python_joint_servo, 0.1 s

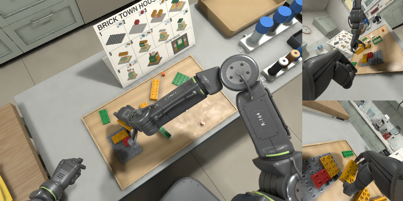R joints 110 29 -126 107 57 -51 88, 552 -83 915, 0 0 -100, 99 12 0, 40, tips 13 4 98, 13 75 99, 5 38 53, -9 35 47, -18 35 43. L joints 86 57 -91 98 129 -44 -48, 527 135 977, 2 -32 -95, -32 89 -31, 0, tips 17 -37 67, 14 -40 105, 5 -37 62, -8 -34 55, -19 -32 50. Torso joints 690. Base. Camera 323 29 1733, 25 -28 -93, -73 -68 1
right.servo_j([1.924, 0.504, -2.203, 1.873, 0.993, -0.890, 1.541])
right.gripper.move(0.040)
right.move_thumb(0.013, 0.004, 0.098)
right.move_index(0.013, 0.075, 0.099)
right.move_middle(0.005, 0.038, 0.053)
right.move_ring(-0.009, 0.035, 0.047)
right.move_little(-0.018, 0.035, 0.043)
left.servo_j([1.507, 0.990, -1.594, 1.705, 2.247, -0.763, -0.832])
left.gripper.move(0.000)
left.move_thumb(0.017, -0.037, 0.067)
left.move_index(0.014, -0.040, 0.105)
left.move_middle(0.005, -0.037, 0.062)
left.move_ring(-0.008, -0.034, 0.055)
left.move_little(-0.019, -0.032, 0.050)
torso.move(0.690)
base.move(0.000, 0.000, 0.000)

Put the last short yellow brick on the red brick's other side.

right.servo_j([1.929, 0.539, -2.197, 1.911, 1.005, -0.770, 1.342])
right.gripper.move(0.024)
right.move_thumb(0.013, 0.015, 0.097)
right.move_index(0.013, 0.064, 0.099)
right.move_ring(-0.009, 0.035, 0.048)
left.servo_j([1.505, 0.989, -1.595, 1.704, 2.247, -0.762, -0.833])
left.move_thumb(0.017, -0.037, 0.068)
left.move_index(0.014, -0.040, 0.104)
torso.move(0.691)
